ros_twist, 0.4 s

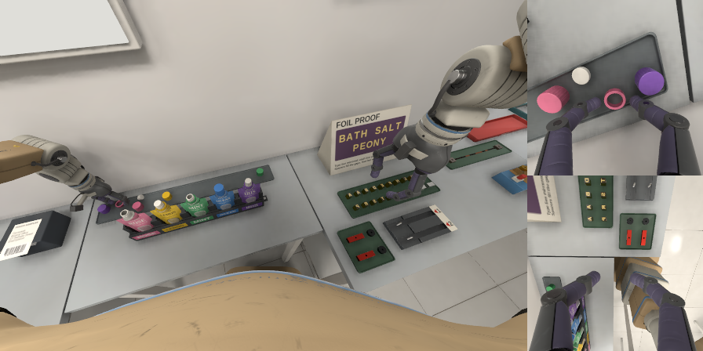R 308 -276 300, 0 0 -100, -96 -26 0, 41, tips 0 -29 146, 0 28 147. L 393 568 23, 4 1 -100, 7 100 1, 39, tips 0 29 146, 0 -27 147. Base. Head 0 55. Camera 89 2 643, 57 0 -82, 0 -100 0

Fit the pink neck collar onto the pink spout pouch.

right_twist: {linear: {x: -0.001, y: -0.002, z: 0.000}, angular: {x: 0.00, y: 0.00, z: 0.00}}
right_gripper: {position: 0.041}
right_thumb: {thumb_x: 0.000, thumb_y: 0.000, thumb_z: 0.000}
right_index: {index_x: 0.000, index_y: 0.000, index_z: 0.000}
left_twist: {linear: {x: 0.000, y: -0.002, z: -0.010}, angular: {x: 0.00, y: 0.00, z: 0.00}}
left_gripper: {position: 0.040}
left_thumb: {thumb_x: 0.000, thumb_y: 0.000, thumb_z: 0.000}
left_index: {index_x: 0.000, index_y: 0.000, index_z: 0.000}
cmd_vel: {linear: {x: 0.000, y: 0.000}, angular: {z: 0.000}}
head: {pan: 0.00, tilt: 0.00}
